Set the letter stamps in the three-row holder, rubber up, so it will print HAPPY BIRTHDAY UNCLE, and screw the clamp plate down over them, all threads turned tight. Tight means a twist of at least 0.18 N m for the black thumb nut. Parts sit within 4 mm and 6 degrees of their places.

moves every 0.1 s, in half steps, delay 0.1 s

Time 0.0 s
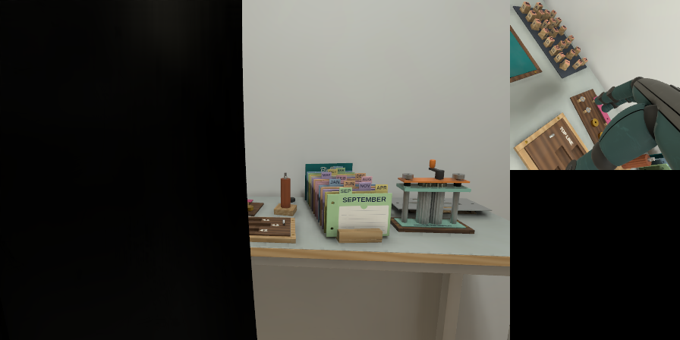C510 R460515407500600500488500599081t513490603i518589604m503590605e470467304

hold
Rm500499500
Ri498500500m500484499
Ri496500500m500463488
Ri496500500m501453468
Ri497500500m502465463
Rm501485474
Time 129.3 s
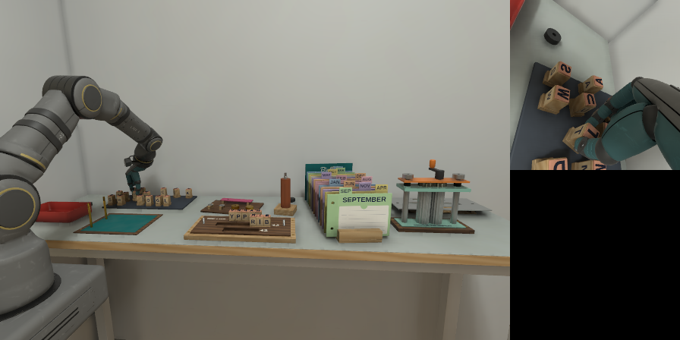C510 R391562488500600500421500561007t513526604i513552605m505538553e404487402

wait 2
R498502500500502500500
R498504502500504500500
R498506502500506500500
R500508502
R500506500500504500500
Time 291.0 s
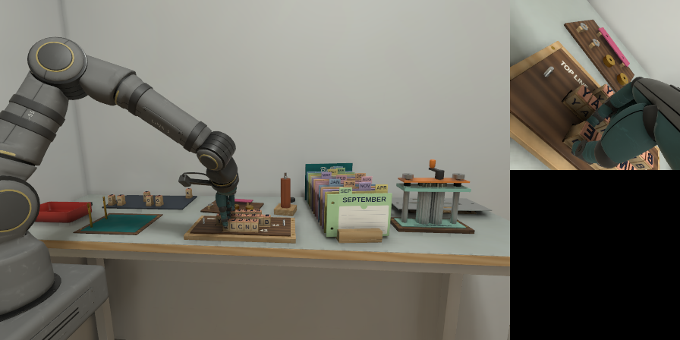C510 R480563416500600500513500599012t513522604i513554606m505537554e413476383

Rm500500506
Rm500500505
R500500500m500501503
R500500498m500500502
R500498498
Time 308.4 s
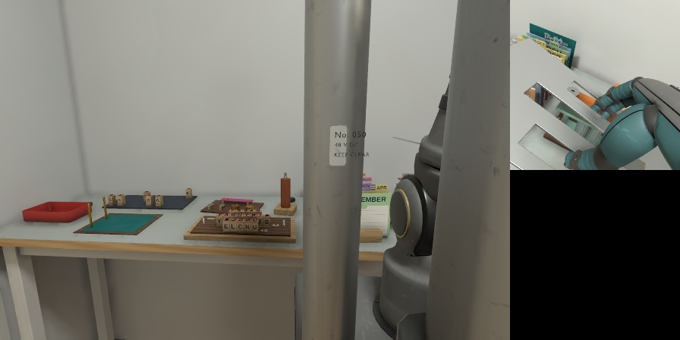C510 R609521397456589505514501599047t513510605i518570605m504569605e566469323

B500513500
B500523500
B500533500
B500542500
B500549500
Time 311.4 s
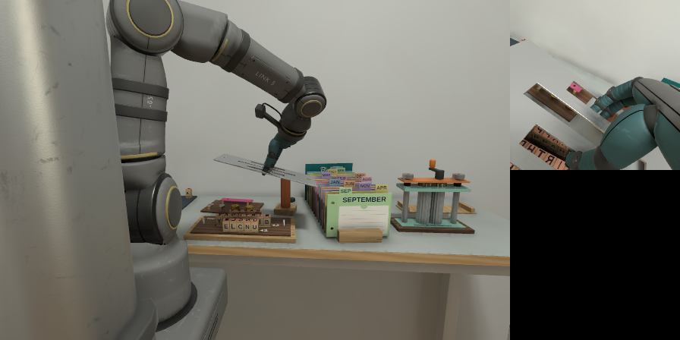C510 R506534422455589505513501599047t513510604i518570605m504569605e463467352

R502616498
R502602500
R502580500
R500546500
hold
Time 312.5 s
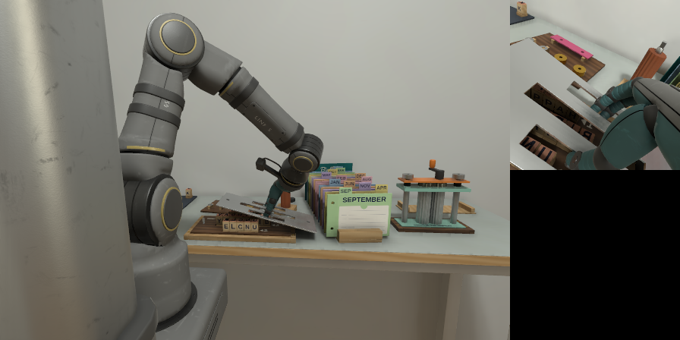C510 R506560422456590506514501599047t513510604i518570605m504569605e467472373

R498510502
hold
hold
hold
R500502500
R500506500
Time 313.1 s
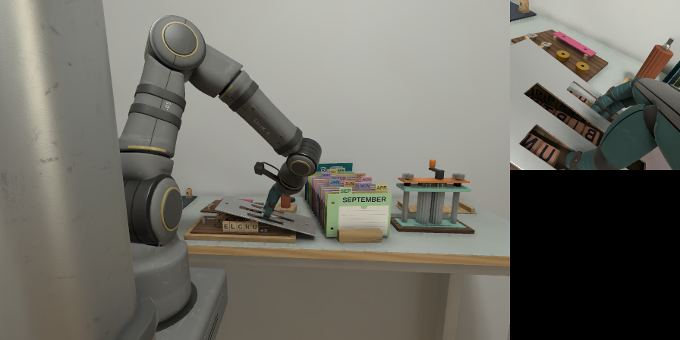C510 R505562422457590505513500599047t513510604i518570605m504569605e467472374

R500508500
R500508500
R500508500
R500508500
hold
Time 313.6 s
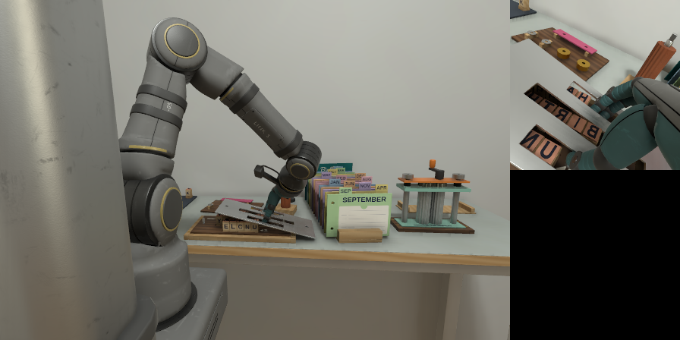C510 R505564422457590505513500599047t513510604i518570605m504569605e467473375

R500502502
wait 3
R500500500t501503500i500498500
Rt500501500i500499500
Rt500499500i500501500m500501500
R502498500t500499500i500501500m500502500
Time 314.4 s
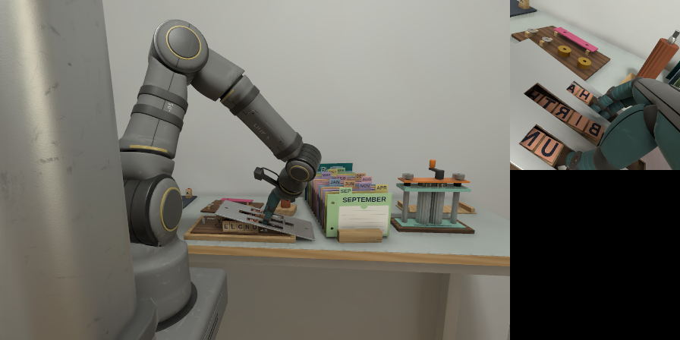C510 R505565422457590505513500599048t513510604i518570605m504569605e468473376

Rt500498500i500502500m500503500
Rt500497500i500503500m500503500
Rm500503500
hold
Ri500499500m500502500
R500498502m500502500
R502494502
R502490500m500502500
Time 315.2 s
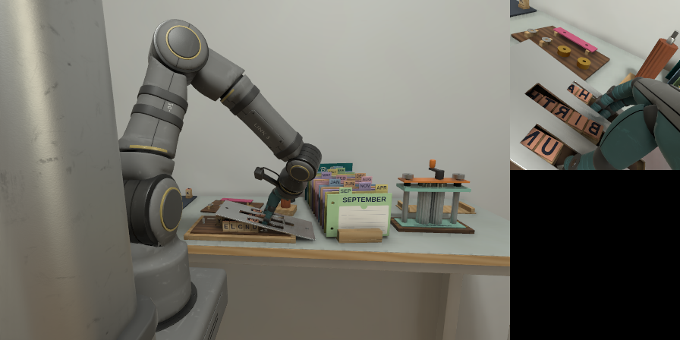C510 R505565422457590505513500599054t513506604i518573605m503572605e468473376

R504488500
R504484500t500499500m500499500
R506478500m500499500
R506476500
R506478498
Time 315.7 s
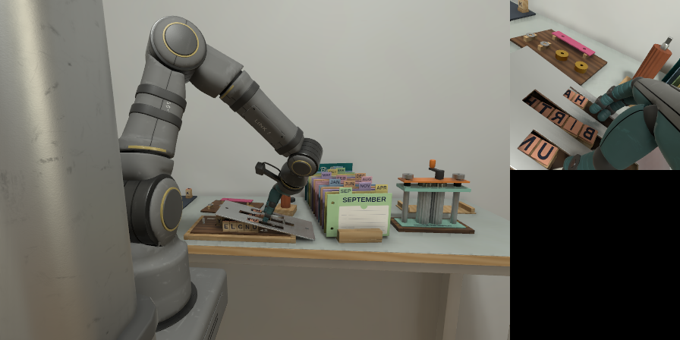C510 R506561422457590505513500599055t513505604i518573605m503573605e467472374

R504486500
hold
hold
hold
R500478502496488496500t500504500i500498500m500497500
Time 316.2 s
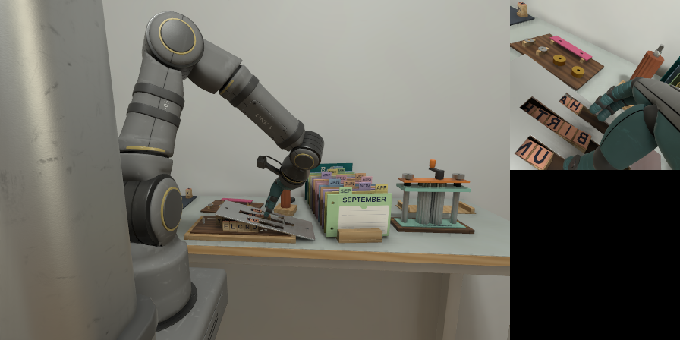C510 R507558422457590505513500599055t513505604i518573605m503573605e467471372

R498458504490474493500t500510500i500492500m500492500
R485446509483456489500t500513500i500489500m500488500
R471452516479442484500t500512500i500488500m500488500
R458468521477434480500t500510500i500489500m500489500
R450486523477432478500t500502500i500497500m500499500
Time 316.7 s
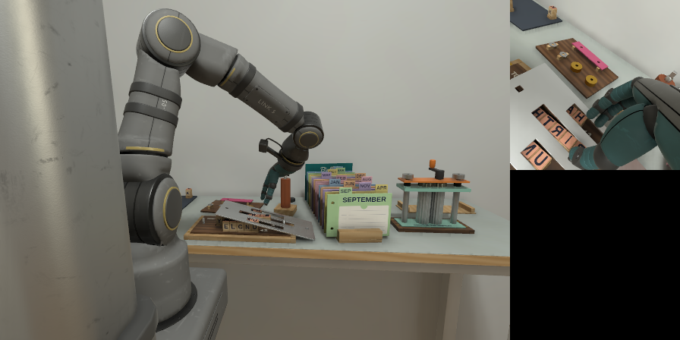C510 R504550423464593487489509599032t513517604i518562606m504562605e465471371

R446496520480432477500t500499500i500498500m500499500e477504520
R446500520484432475500t500503500i500498500m500498500e473502514
R447500518486432473500t500503500i500496499m500498500e474500506
R447500518490432471500t500501500i500498500m500498500e474498498
R447500516492432469500t500501500i500498500
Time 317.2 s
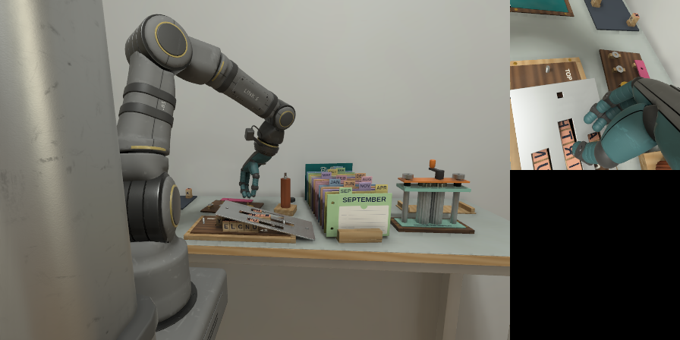C510 R494549426498592462443530576022t513522604i518556605m504556605e460471374

R447500516494430470500t500503499i500498499
R445500514498432470500t500501500i500499500
R443502514500432470500i500501500
R439508514504432470500
R441518514506434472500
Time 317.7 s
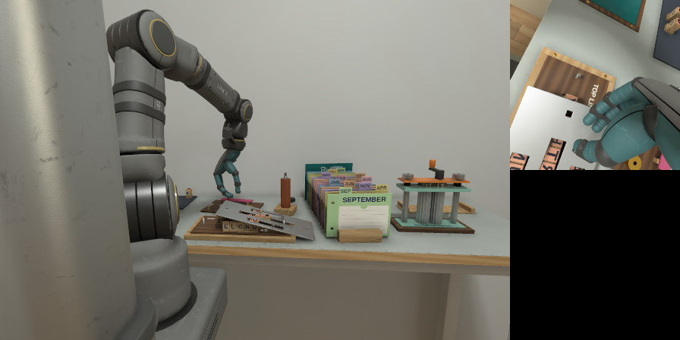C510 R482549430541586470421550536019t513523604i518554605m504556605e455470370

R457534509508448478500
R478544502505466486500
R492536499503482492500
R498518500
hold
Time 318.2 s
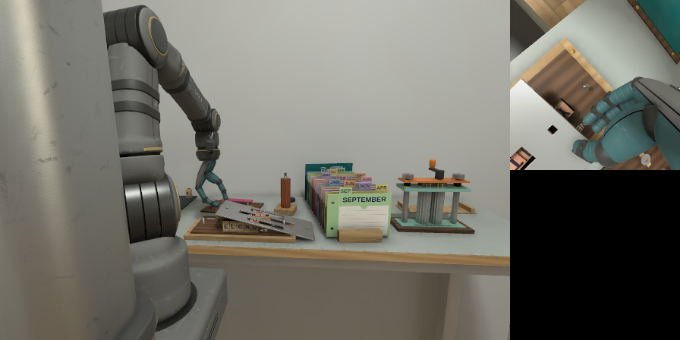C510 R474556432561579492422562509020t513523604i518555605m504556605e453469367

hold
hold
R510502499
R518504499502500502500
R524506498
R522506498
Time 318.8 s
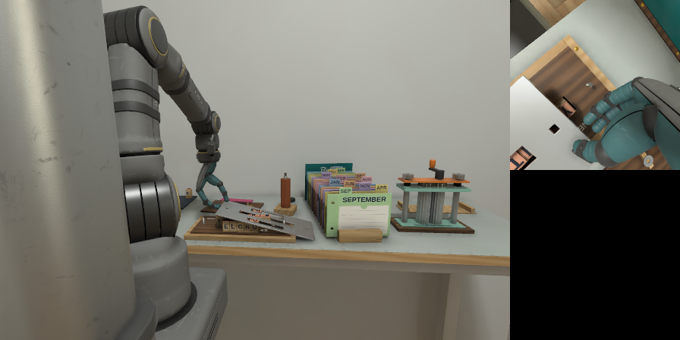C510 R475556432561579493422562508020t513523604i518555605m504556605e453469368

R516504497
hold
hold
hold
R500500502t500503500i500498500m500497500
Rt500505500i500496500m500495500
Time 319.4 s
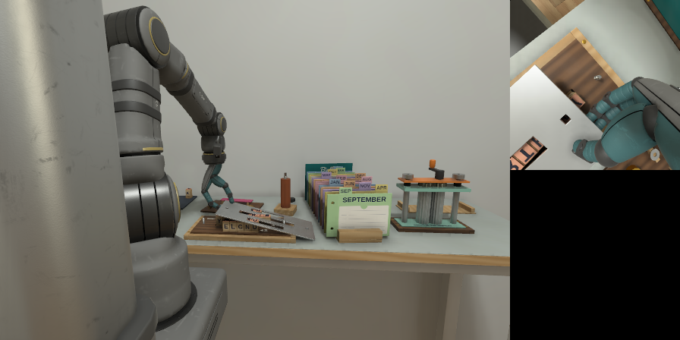C510 R478557432561579494422561509019t513523604i518555605m504556605e454469368

Ri500496500m500495500
Rt500504500i500495500m500495500
Rt500504500i500495500m500495500
Rt500504500i500495500m500495500
Rt500504500i500495500m500495500
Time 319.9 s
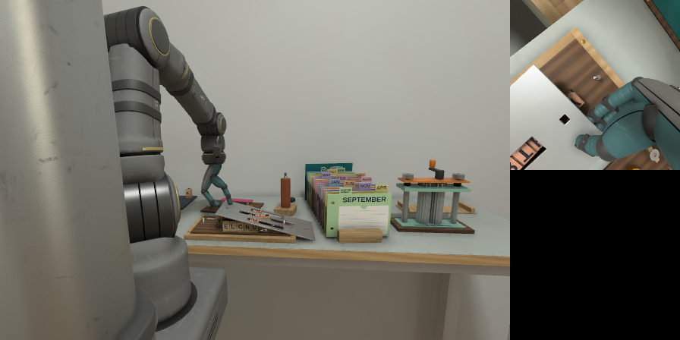C510 R478557432561579494422561509006t513529604i518548605m504548605e454469368

Rt500499500i500500499m500495500
Rt500504499i500497499m500499499
Rt501509497i499495498m500499498
Rt501511496i499494498m500499498
hold
Ri500494498m500496499
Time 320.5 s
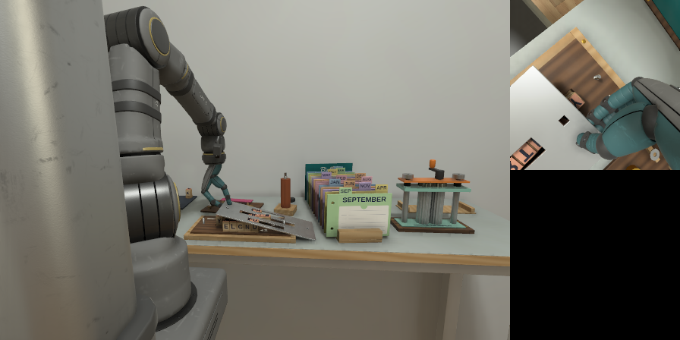C510 R478557432561579494422561509002t513532604i517546605m503546605e454469368

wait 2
R500504500498502494500
R498510502499502488500
R496514502497500484500
R496514502497500484500
R496514500497500482500
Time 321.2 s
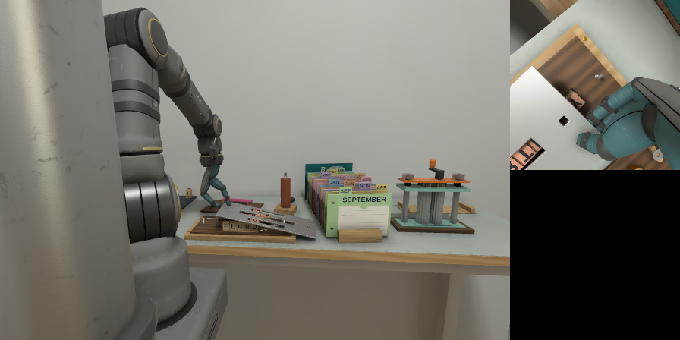C510 R478559432566575493426566509001t513531604i518545605m503545605e452470369

R496514502497500482500
R488510501499500488500
R480506503498500494500
R474502502
R472502504
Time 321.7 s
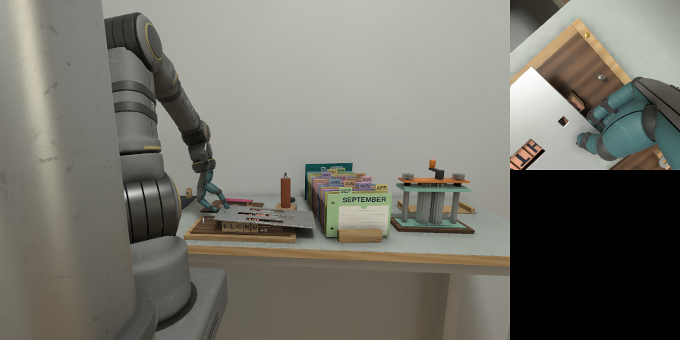C510 R476561432574566491434575508001t513531604i518545605m503545605e450470371

R470500504
R470498504500500502500
R472496504502500504500
R474494506502500506500
R475494506
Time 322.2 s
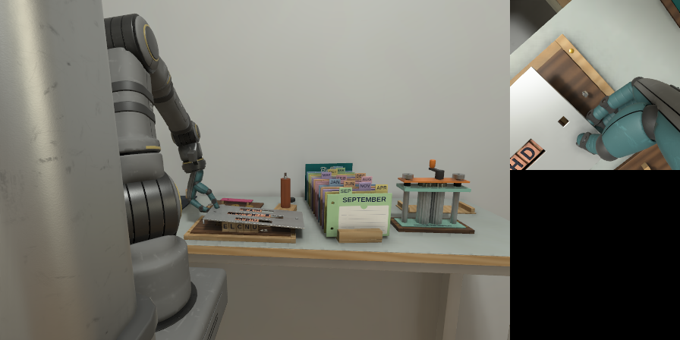C510 R469561433574566491434575507001t513531604i518545605m503545605e448471371

R475496506
R478498504
R480500505
R484500505
R488500505
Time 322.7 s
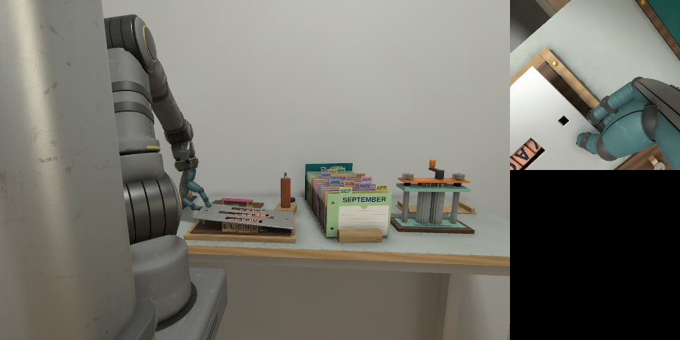C510 R463560434573568491433574508001t513531604i518545605m503545605e447471371

R494500504
R496500502
R496500498
R498500496
hold
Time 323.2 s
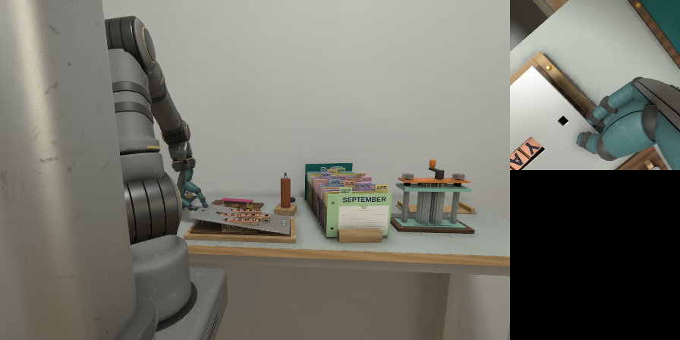C510 R462560434573568491433574508001t513532604i518545605m503545606e447471371

Rt500508498m501497497
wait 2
R498502502
R498506502
R498510502
R498512500
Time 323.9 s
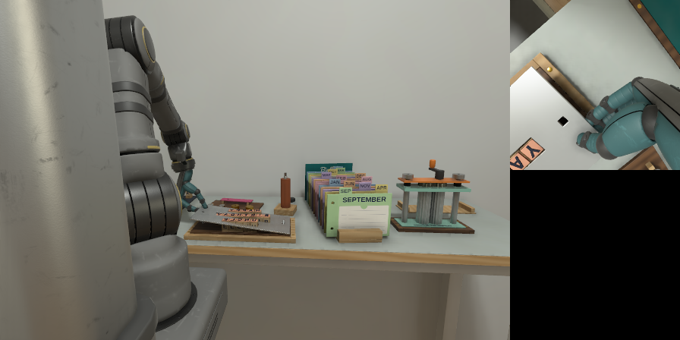C510 R461561434573568491433574508001t513532604i518545605m504545605e446471371

R498514500
R498516500
R500514500
R500512500
hold
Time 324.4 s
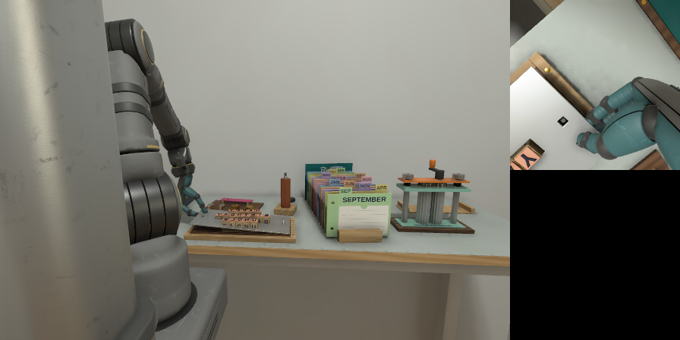C510 R461564434573568491433574508002t513531604i518546605m504546605e445472373

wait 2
Rt501506498i499495498m500497499
Rt500502500i500498500m500499500
Rt500499500i500501500m500501500
Rt500498500
Rt500498500i500501499m500502499
Rt500497500i500502500m500502500
Rt500496500i500504500m500504500
Rt500497500m500504500
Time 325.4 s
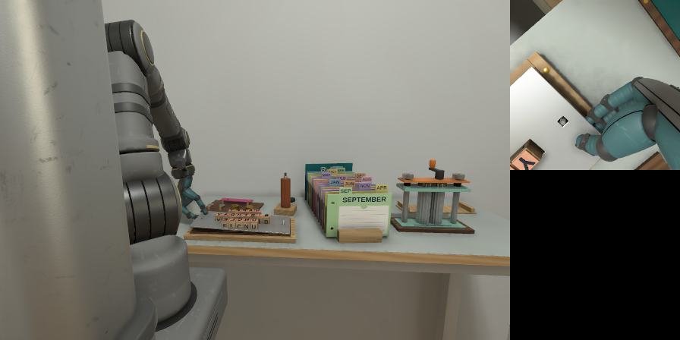C510 R461565434573568491433573508007t513529604i518549605m504548605e445472373

Rt500499500
Ri500502500
Rm500503500
R498500502i500502500
Rm501503501
R496500502
R494498502
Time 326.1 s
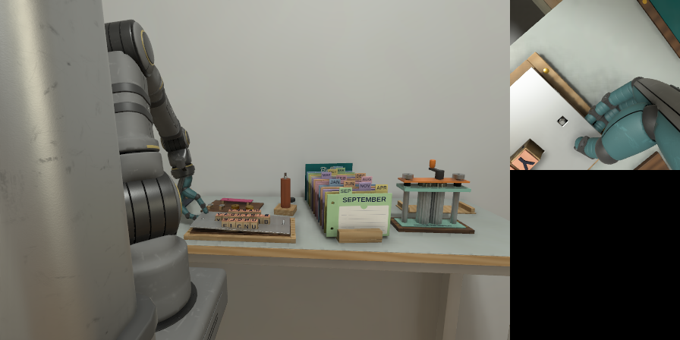C510 R461565434573568492433573508012t513527604i518551605m504551604e445472373

R492498501
R492494501
R492478501500500504500m499499500
R494462502501500510500
R498452500502500524500
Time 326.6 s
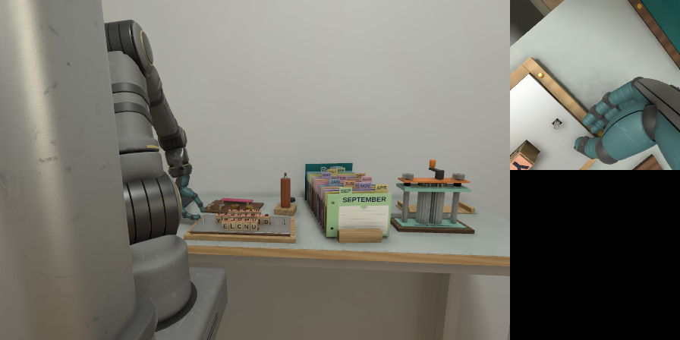C510 R459564434573568492432573508014t513527604i518553605m505553605e445472372

R504452500504500534500
R508454501505500542500t500499500
R508458501505500542500
R506464500505500538500
R506472500504500530500m499500500
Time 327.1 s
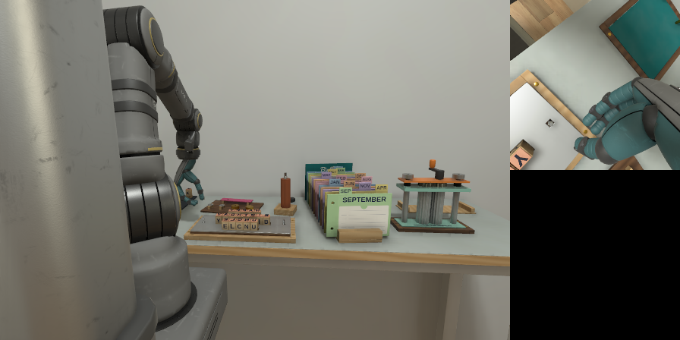C510 R458554434552585494416553510014t513526604i518553605m504552605e453469366

R504482500
R502492500499500508500
R502498502500500502500
hold
hold
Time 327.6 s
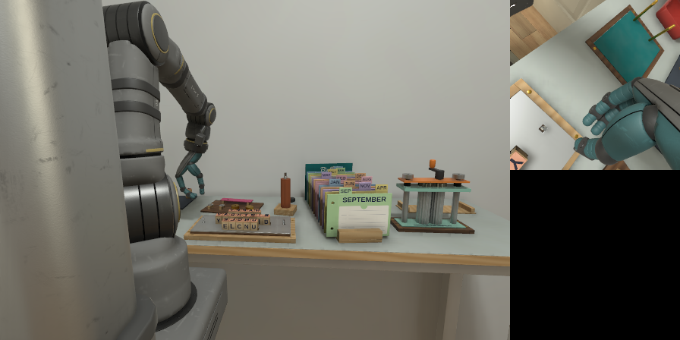C510 R458550434540592495409540510014t512526604i518553605m503552605e455468365

R500500500
hold
Ri500502501
Rt500492502i499510502m501494495
Rt500479502i498523502m501485480
Rt500470500i496529499m502484466
Rt501472497i496525496m501492466
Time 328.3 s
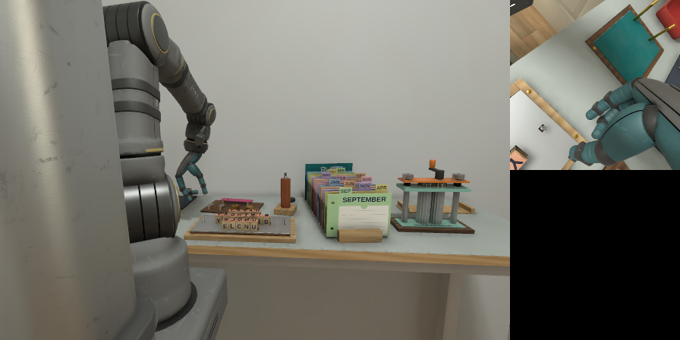C510 R458550434540592496409540510030t512512607i517570608m504540591e455468365

Rm501500480
Rm500501492
Rt500497499m500500497
Rm500500498
R513500509500502500500t500509501i500495501
R536500525500506500500t500515501i500489501
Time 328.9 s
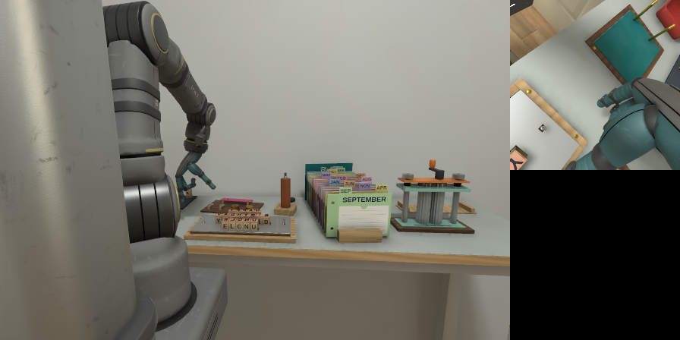C510 R458550434540592496409540510060t513490603i513589604m505536563e455468365

R563500543500522504500t500515501i500488501
R584500558501544508500t499512500i499490500e487522565
R594500565503564510500t499512500i499490500
R592498565505574510500t500511500i500489500
R586498558507576509500t500505500i500490500
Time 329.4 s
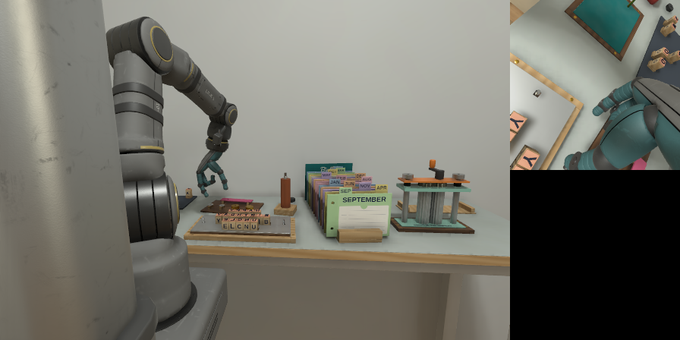C510 R472550444534593487413536532032t513510605i512572606m505537563e453472376

R578500554507576509500t500502500i500496500
R573500549509578509500t500502500i500496500
R571500547512578507500t500503499i500494499m500500499
R569498543512578505500t500501500i500498500m501500500
R565498543512578505500m500500501
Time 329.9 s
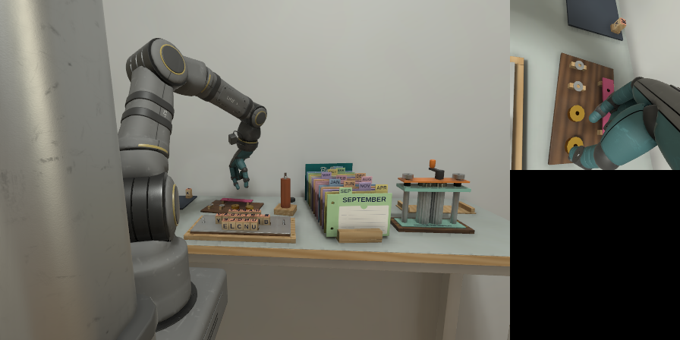C510 R489550456515596477446528580020t513517605i513562606m505537562e456477386

R563500543512578503500i500501500m500500501
R563500541514576501500e494518526
R563500541514576499500
R563498541514576499500
R565498543512578497500
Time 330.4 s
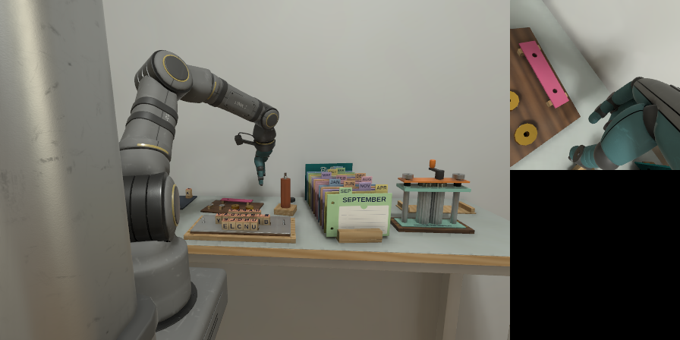C510 R504550466499598482503518598020t513516605i513561605m505536563e456482392

R565500543512578495500
R567500545513576493500
R569500547511576493500
R571512547509576493500
R569532547509578491500e510600563
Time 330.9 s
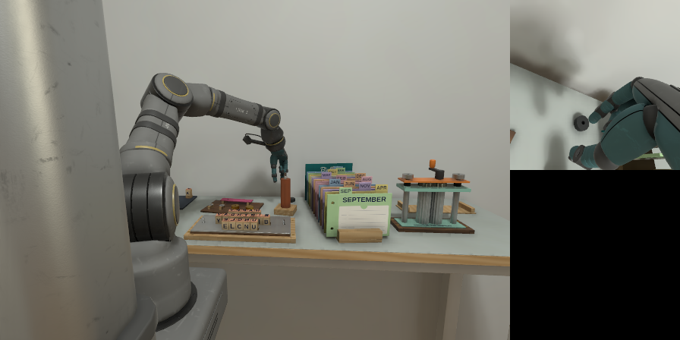C510 R519550477495600493561509579020t513516605i513561605m505537563e454491402

R553554538509570491500e508600555
R529568522507556490500
R510558507504536494500
R502532500502518496500
R500510500
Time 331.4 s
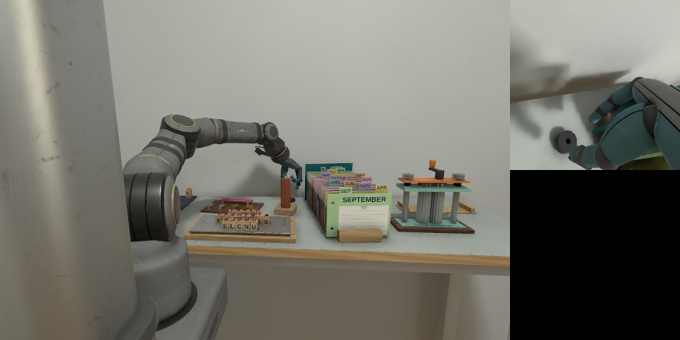C510 R530561484499600500592501540020t513516605i513561605m505537563e455511413

R500502500
hold
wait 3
R500500498
hold
hold
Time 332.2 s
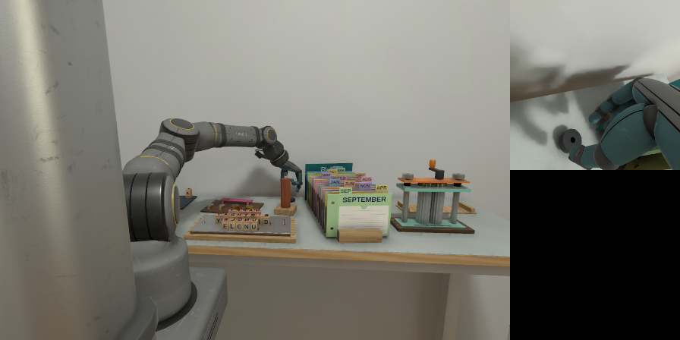C510 R530562484500600500593500538020t513516605i513561605m505537563e454512413

hold
R500516498500494500500
R500532498500490500500
R500540498
R502534500500496500500
R502522500
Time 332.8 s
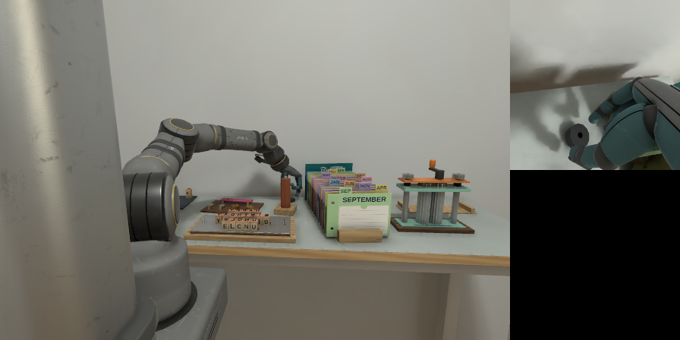C510 R530567484500600500591500542020t513516605i513561605m505537563e454512413

hold
hold
hold
Rt500504500i500497500
Rt500506500i500495500
Rt500506500i500495500
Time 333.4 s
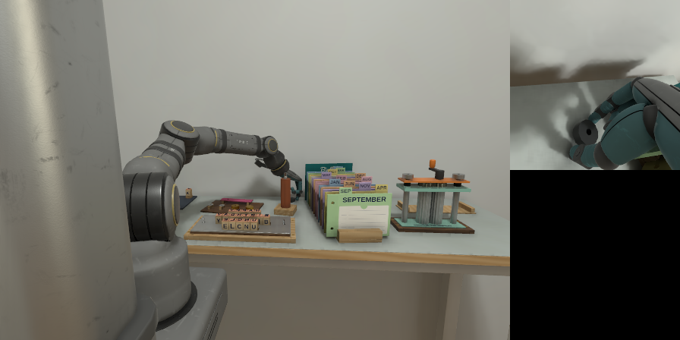C510 R530570484500600500591500542017t513518605i513560605m505536563e454513413

Rt500505500i500495500
Rt500505500i500494500
Rt500503499i500497499m500500499
Rt500507498i501493498m500500498
Rm500500497
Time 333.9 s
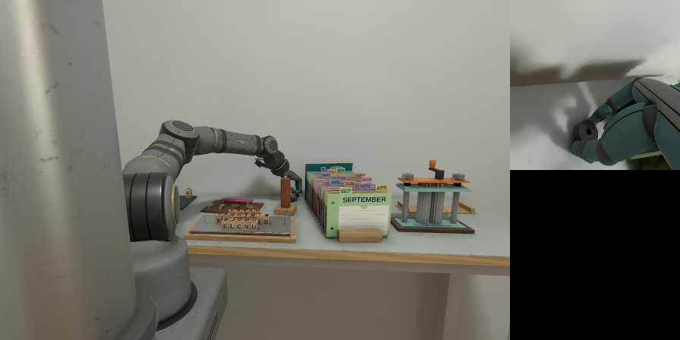C510 R530570484500600500591500542011t513522605i512556606m505537562e454513413

Rt500508498i501492498
Rm500500497
hold
Rm500500497
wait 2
R500474500m500500498
R500446500500498500500
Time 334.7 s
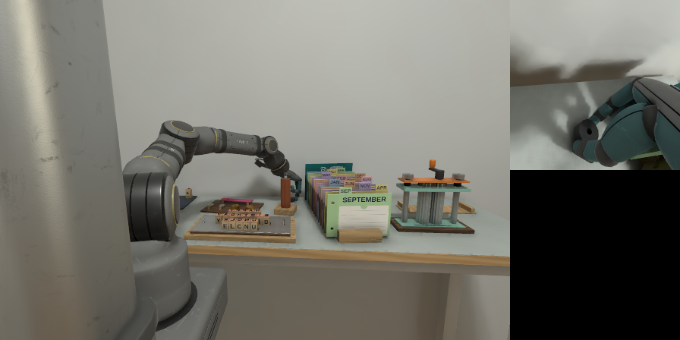C510 R530570484500600500591500542010t513523604i512556605m506537556e454513413

R500412500500488500500
R502394498500476500500
R502382498500462500500e520440473
R500382496500454500500
R499384488500446500500
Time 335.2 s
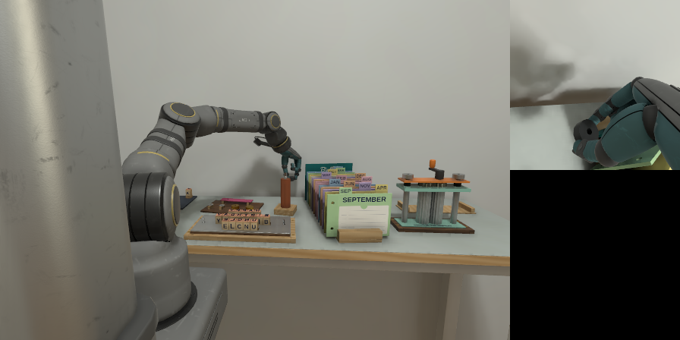C510 R530548484500600500582500557010t513523604i512556605m506537555e456504410

R498388476500440500500
R494400449500436500500
R489420425500434500500
R485448403500430500500
R482472390500428500500e510432416
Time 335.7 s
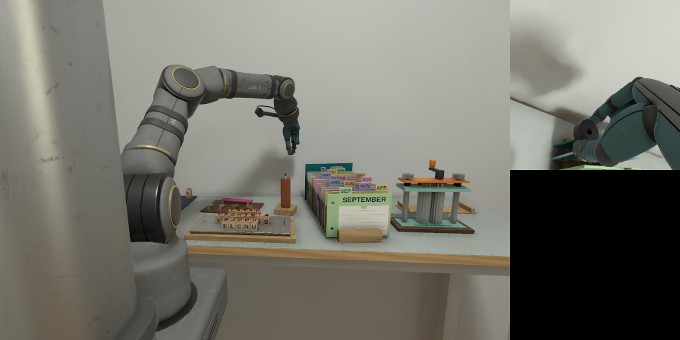C510 R528526473500600500545500589010t513523604i512556605m506537555e461487397

R480490384498428502500
R480502384498428502500
R482516386498430502500
R482532392498432500500
R484558409498434500500
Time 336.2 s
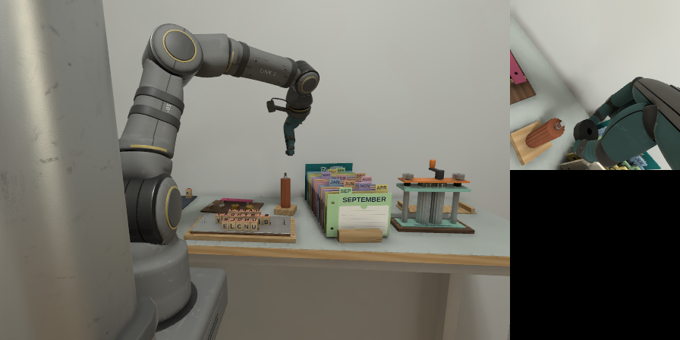C510 R524525447500600501490499599010t513523604i512556605m506537555e464474379

R489584427498438502500
R495604456498444502500
R498612478498452502500
R499600492498464500500e528534552
R500580498500474500500
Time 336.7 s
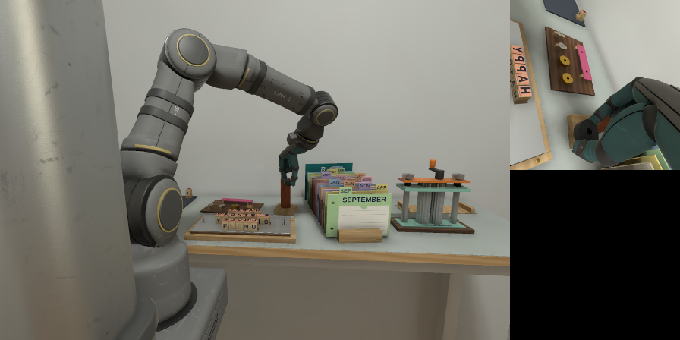C510 R521545434499600500447500585010t513523604i512556605m506537555e470475380

R500546500500486500500
R500520500
hold
hold
hold
B499500500
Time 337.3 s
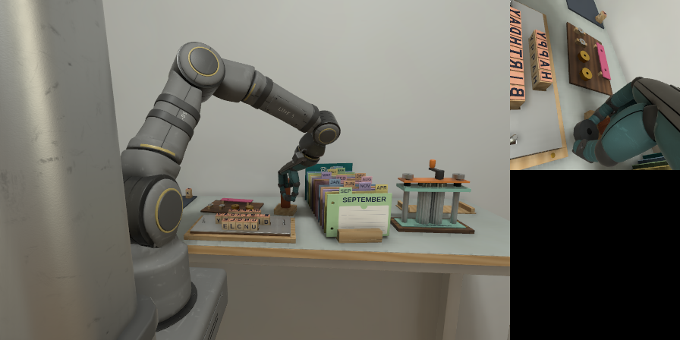C510 R521554434499600500440500580010t513523604i512556605m506537555e473479385

B491499500
B476498500
B461497500
B451496501
B450496501
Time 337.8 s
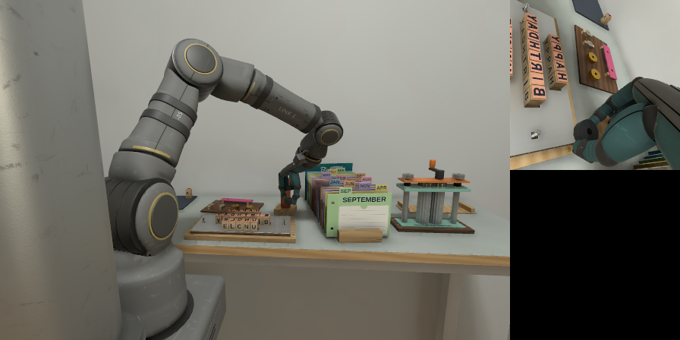C510 R521554425499600500440500580010t513523604i512556605m506537555e473479376

B457497500
B471498500
B487499500
hold
hold
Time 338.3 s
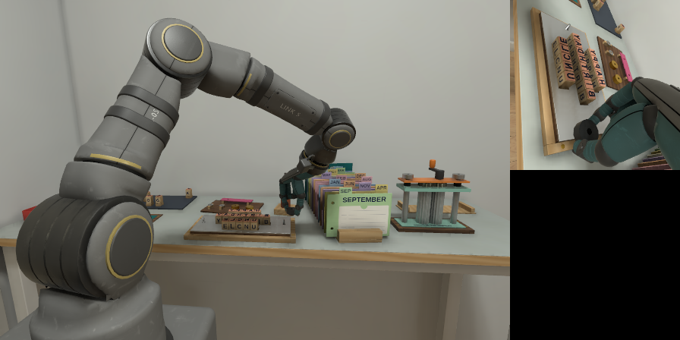C510 R520553406499600500440499580010t513523604i512556605m506537555e472479357

hold
hold
hold
hold
R497500520
R493500544
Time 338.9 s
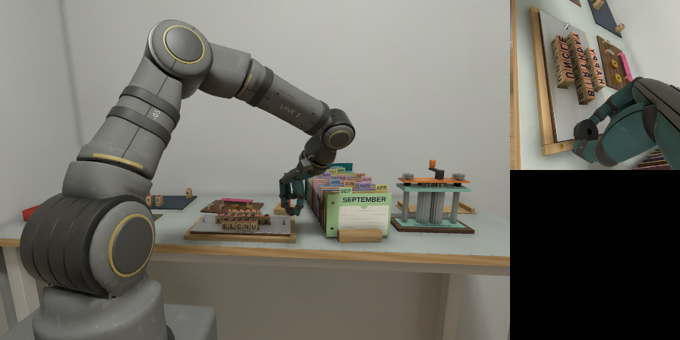C510 R520553406499600500440500580010t513523604i512556605m506537555e472479357

R487502571
R484506583
R485516571
R490524549
R496518526
